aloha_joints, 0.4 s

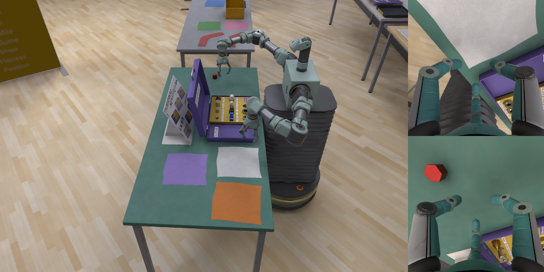R joints 112 54 -113 83 -110 105 49, 528 -401 107, 0 0 -100, -55 83 1, 62, tips 0 -39 147, 34 20 147, -34 19 147. L joints 115 79 -99 125 -120 124 3, 344 391 131, 0 0 -100, 100 -1 0, 59, tips 0 37 147, 33 -19 146, -33 -19 146. Torso joints 253. Base. Camera 485 1786 1354, 7 -75 -66, -100 -7 -4
[2.006, 1.381, -1.732, 2.183, -2.103, 2.157, 0.052, 0.42, 0.000, 0.037, 0.147, 0.033, -0.019, 0.146, -0.033, -0.019, 0.146, 1.955, 0.950, -1.975, 1.455, -1.913, 1.826, 0.862, 0.43, 0.000, -0.039, 0.147, 0.034, 0.020, 0.147, -0.034, 0.019, 0.147, 0.253, 0.000, 0.000, 0.000]

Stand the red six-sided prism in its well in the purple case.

[2.006, 1.381, -1.732, 2.183, -2.103, 2.157, 0.052, 0.42, 0.000, 0.038, 0.147, 0.033, -0.019, 0.146, -0.033, -0.019, 0.146, 1.862, 0.837, -2.004, 0.961, -1.865, 1.822, 0.548, 0.43, 0.000, -0.038, 0.147, 0.033, 0.020, 0.147, -0.033, 0.019, 0.147, 0.253, 0.000, 0.000, 0.000]
